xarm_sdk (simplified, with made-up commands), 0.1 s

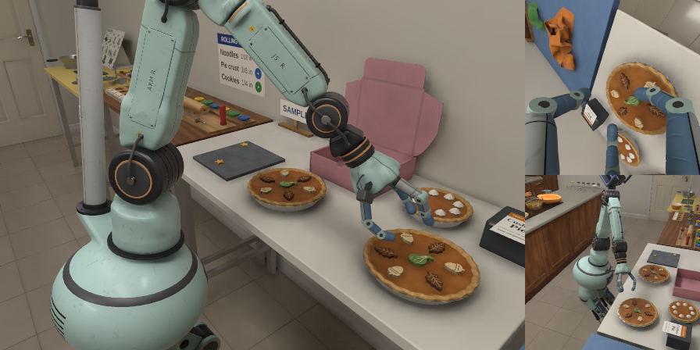R 297 -412 169, 34 -56 -75, 13 82 -55, 71, tips 0 -43 146, 38 22 146, -38 22 146. Base. Camera -281 -710 564, 55 71 -45, 79 -62 -1
arm.set_servo_cartesian([297.2, -411.5, 169.0, -143.7, 20.8, -174.6])
arm.set_gripper_position(424)
arm.move_thumb(0.0, -43.2, 145.8)
arm.move_index(37.8, 22.0, 145.9)
arm.move_middle(-37.7, 21.5, 146.0)
base.move(0.0, 0.0, 0.0)

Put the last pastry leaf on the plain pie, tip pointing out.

finish()
